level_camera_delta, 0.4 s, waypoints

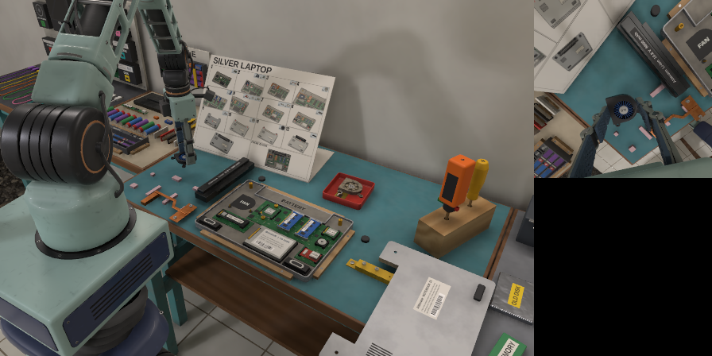R -240 630 1058, -1 100 1, 45 1 -89, 57. Base. Camera 709, -1 56 83, 100 2 0

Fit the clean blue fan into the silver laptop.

R624499391500460500495 B500500500
